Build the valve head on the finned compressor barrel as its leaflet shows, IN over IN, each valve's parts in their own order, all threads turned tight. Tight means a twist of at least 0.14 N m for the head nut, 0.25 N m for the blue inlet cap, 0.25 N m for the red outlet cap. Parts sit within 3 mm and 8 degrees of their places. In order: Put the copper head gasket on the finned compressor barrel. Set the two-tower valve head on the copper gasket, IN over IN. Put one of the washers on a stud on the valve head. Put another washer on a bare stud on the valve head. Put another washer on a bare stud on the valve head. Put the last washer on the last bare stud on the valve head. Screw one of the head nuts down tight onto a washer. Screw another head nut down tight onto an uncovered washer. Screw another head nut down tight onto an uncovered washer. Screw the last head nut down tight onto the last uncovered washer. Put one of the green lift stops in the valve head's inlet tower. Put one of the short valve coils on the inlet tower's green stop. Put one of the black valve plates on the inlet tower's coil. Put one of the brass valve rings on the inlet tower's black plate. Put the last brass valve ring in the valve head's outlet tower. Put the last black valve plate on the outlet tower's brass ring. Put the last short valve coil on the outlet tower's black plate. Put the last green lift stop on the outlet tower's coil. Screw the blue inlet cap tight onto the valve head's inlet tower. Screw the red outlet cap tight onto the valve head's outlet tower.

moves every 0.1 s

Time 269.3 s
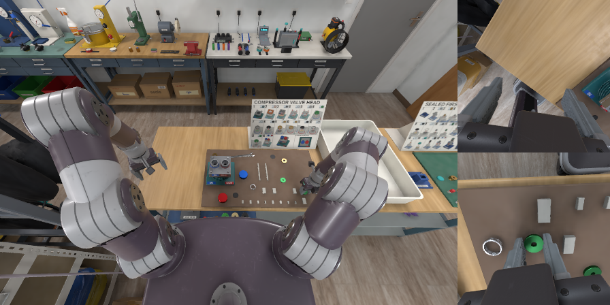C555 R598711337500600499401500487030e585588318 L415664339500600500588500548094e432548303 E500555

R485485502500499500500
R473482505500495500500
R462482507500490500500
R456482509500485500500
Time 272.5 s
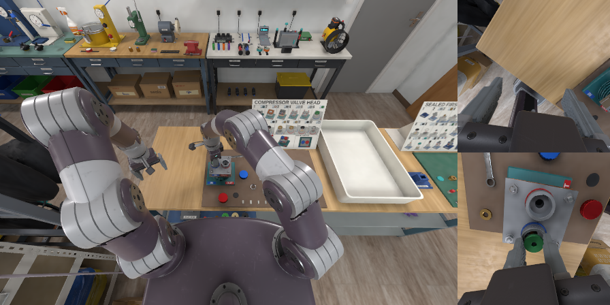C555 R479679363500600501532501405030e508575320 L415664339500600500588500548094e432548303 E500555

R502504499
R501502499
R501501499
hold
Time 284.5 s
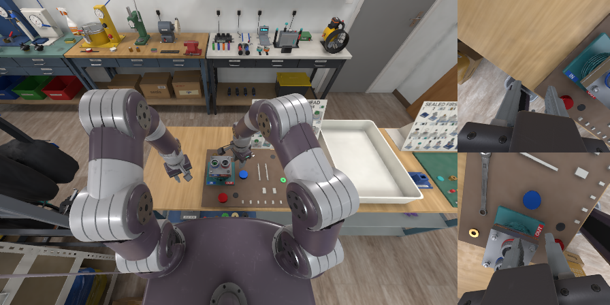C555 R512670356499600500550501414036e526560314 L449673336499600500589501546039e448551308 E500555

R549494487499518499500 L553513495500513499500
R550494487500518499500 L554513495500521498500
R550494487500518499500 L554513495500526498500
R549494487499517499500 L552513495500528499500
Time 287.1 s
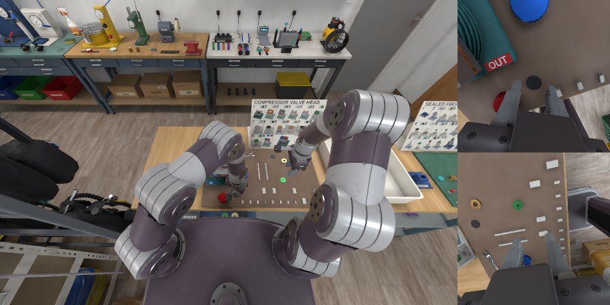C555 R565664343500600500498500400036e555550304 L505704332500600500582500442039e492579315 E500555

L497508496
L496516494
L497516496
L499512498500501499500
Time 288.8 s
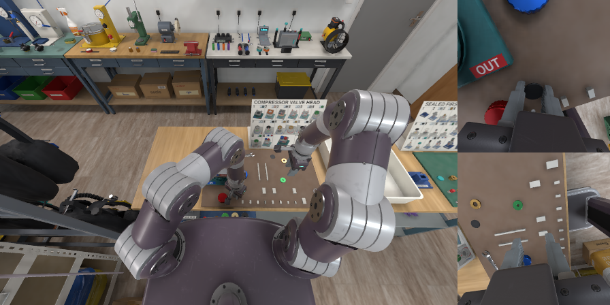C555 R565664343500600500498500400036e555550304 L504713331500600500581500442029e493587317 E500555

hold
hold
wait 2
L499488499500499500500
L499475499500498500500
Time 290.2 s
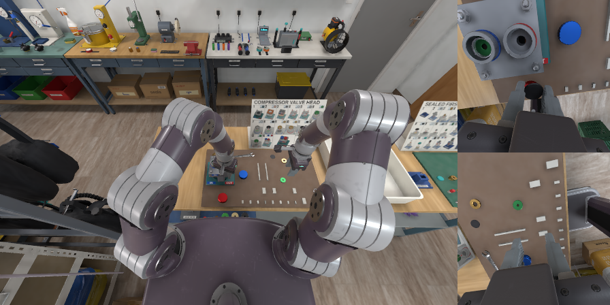C555 R566664343500600500498500400036e555550304 L493681344501600500594499465029e476561314 E500555

L469482535501490501500
L470485533501492501500
R499499499 L476493525
L485500517500498500500
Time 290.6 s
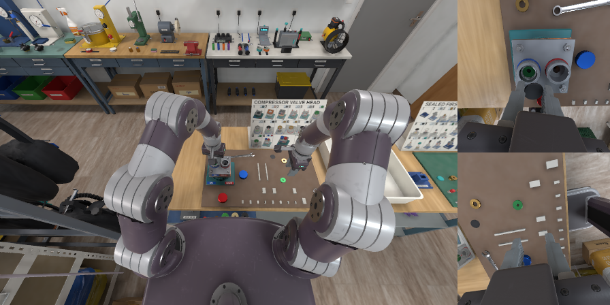C555 R566664343500600500498500400036e556550304 L480674360501600500598499478029e467561319 E500555

L492502509
hold
hold
hold
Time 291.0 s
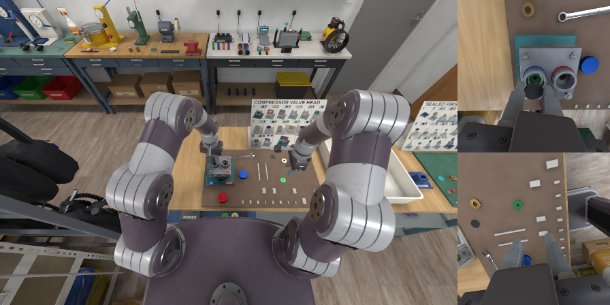C555 R565664343500600500498500400036e555550304 L478675362501600499598499479029e466562320 E500555

hold
L500506499501500501500
L501513499
L501512499
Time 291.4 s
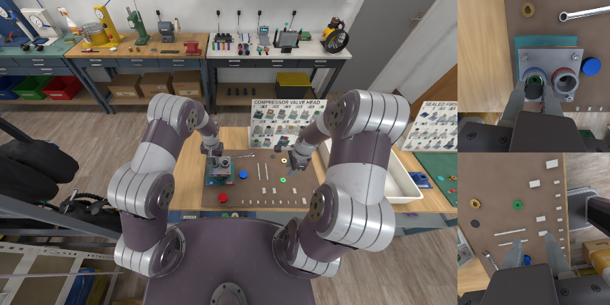C555 R566664343500600500498500400036e556550304 L478678362500600500598500479029e467564321 E500555

L500508499
L500506498
L499504498
L499501499
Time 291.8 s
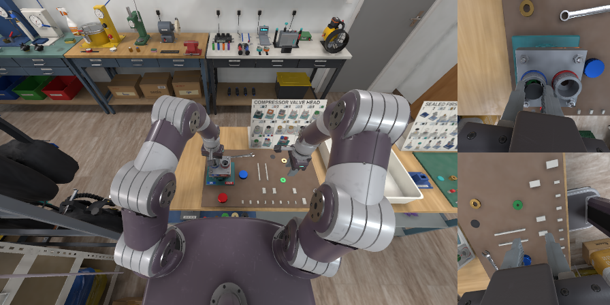C555 R565664343500600500498500400036e555550304 L478681362500600500598501479029e468566322 E500555

hold
hold
hold
L499499499500500500507
hold
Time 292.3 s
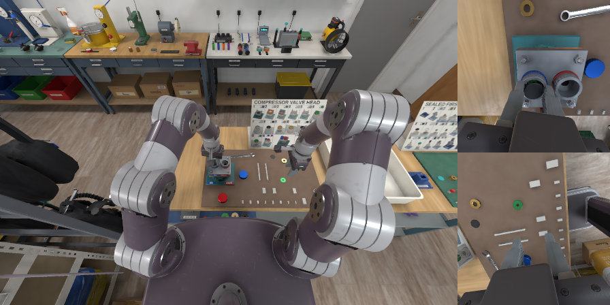C555 R565664343500600500498500400036e555550304 L478681362500600500598501479036e468566323 E500555

hold
L500500499
L500499499
L500497499
L499495499
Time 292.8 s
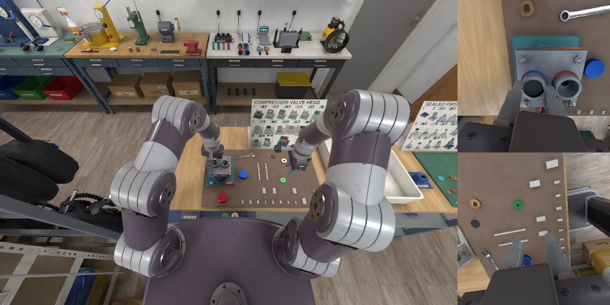C555 R565664343500600500498500400036e555550304 L479681362500600500598501479036e468566322 E500555

L499493499
L499493498
hold
hold
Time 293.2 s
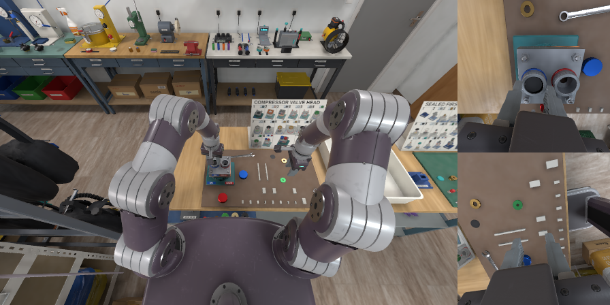C555 R565664343500600500498500400036e555550304 L478679362500600500598501479036e467564322 E500555

hold
L499492505500501500505
L498485513500502500500
L497491525500504500500
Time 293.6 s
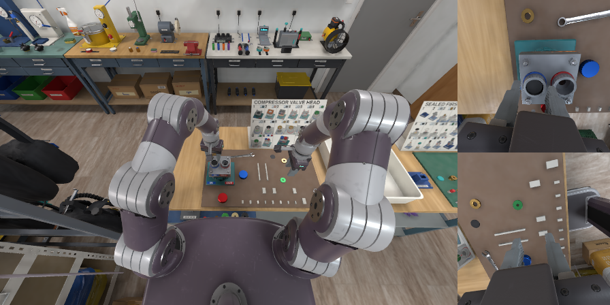C555 R565664343500600500498500400036e555550304 L478675366500600500597500477041e467564322 E500555

L496501535500507500500
L495510541501510500500
L495517541501511500500
L496524536501511500500
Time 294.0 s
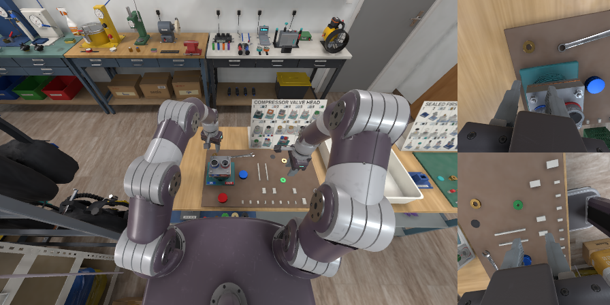C555 R565664343500600500498500400036e555550303 L476681384500600500593500463041e466575331 E500555

L496531531501511500500
L497537522501510500500
L498539513501508500500
L499535506502506500500
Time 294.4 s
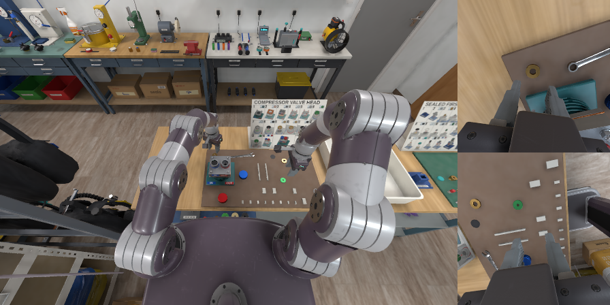C555 R566664343500600500498500400036e555550303 L475695392500600499587500451041e465595338 E500555

L499527502502503499500
L499515500
L500504499501501500500
hold
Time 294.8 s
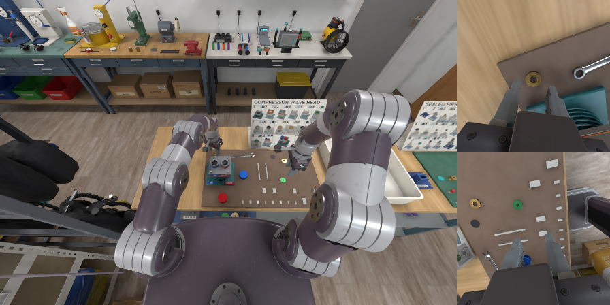C555 R566664343500600500498500400036e556550303 L475703393500600500585500448041e465601339 E500555

hold
L499509500500503500500
L499518501500507500500
L500519500
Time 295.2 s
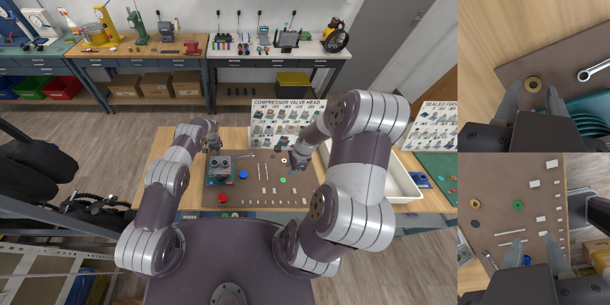C555 R565664343500600500498500400036e555550303 L475708393500600500582500443041e465605340 E500555

L500514499
L500509499
L499505499
L499502499
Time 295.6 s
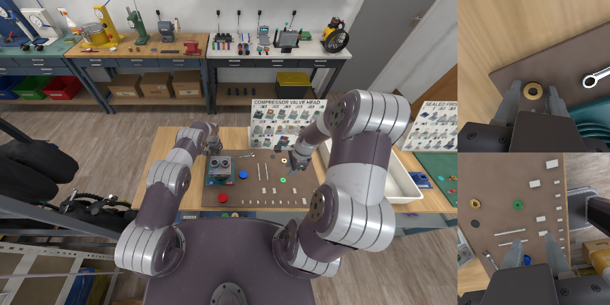C555 R565664343500600500498500400036e555550303 L475712393500600500582500443041e465610340 E500555

hold
hold
L500499499500500500486
hold
hold
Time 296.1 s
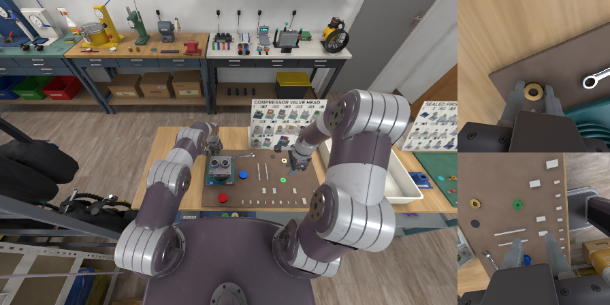C555 R565664343500600500498500400036e555550303 L475712393500600500582500443030e466610340 E500555

hold
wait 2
L499487498
L499472498
L499459498500501500500
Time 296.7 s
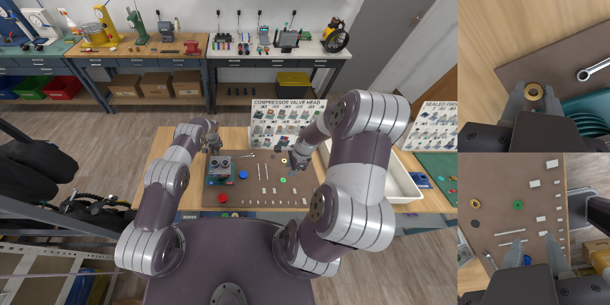C555 R566664343500600500498500400036e555550303 L475705393500600500582500443030e465604340 E500555

L500451495
L501448487
L502452478
L502460466499501500500
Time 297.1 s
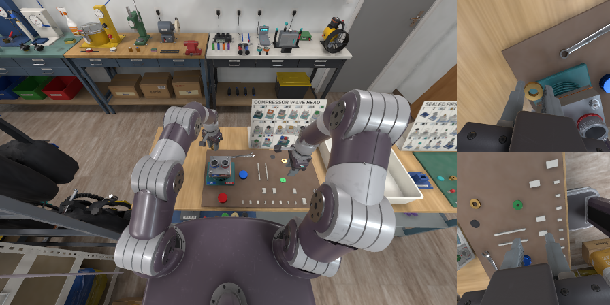C555 R566664343500600500498500400036e555550303 L476684387500600501581501442030e465584335 E500555

L503469456
L504480452
L504488452
L504497462
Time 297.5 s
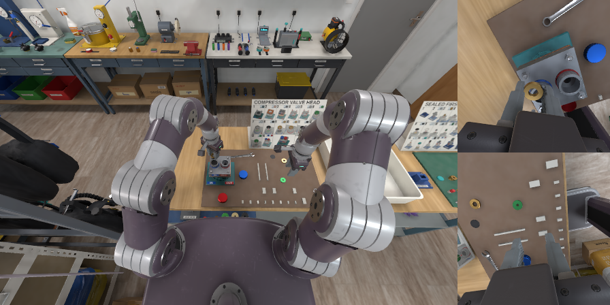C555 R566664343500600500498500400036e555550304 L478676369500600501581501441030e466566324 E500555

L502503474
L500503487
hold
L500499498
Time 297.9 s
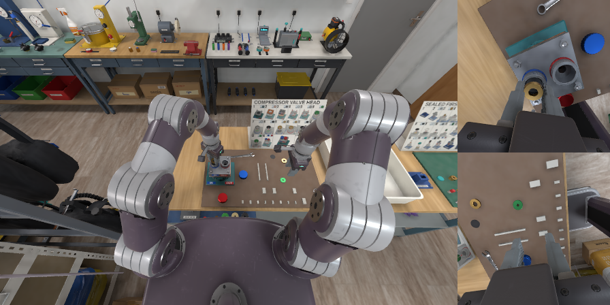C555 R565664343500600500498500400036e555550304 L478678363500600500581500441030e467564321 E500555

hold
hold
hold
L500503499
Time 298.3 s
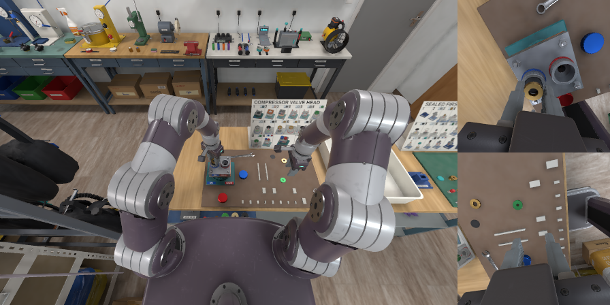C555 R565664343500600500498500400036e555550304 L479678363500600500581500441030e467564321 E500555

L500506499
L499506498
L499504498
L499503499
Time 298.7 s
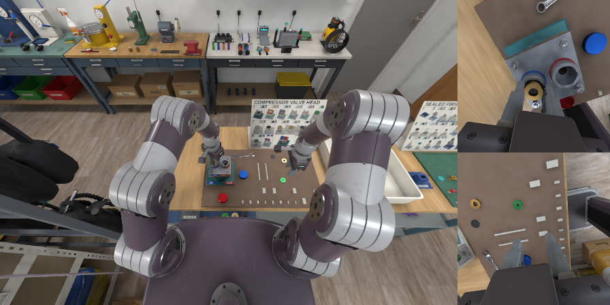C555 R565664343500600500498500400036e555550304 L479680362500600500581500441030e467566322 E500555

L500503499
hold
hold
hold
L499499499500500499508
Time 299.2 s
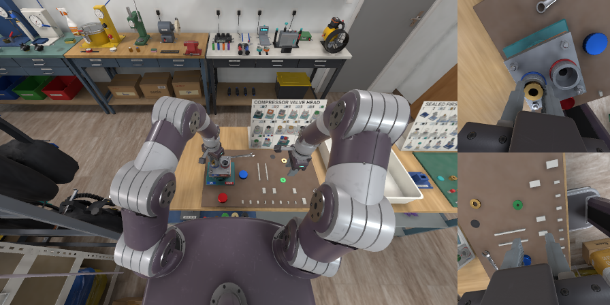C555 R565664343500600500498500400036e555550304 L479681362500600500581500441030e468567323 E500555

hold
hold
hold
hold
L499497499
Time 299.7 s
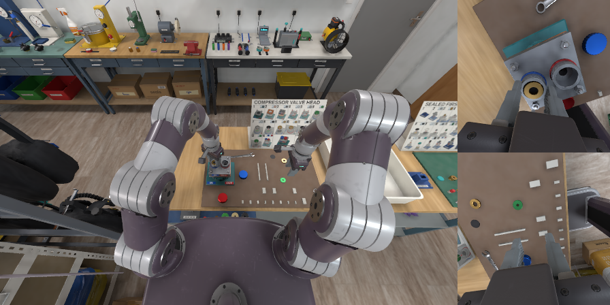C555 R565664343500600500498500400036e555550304 L479681362501600500581499441038e467567323 E500555

L499495499
L500493499
L500493498
hold
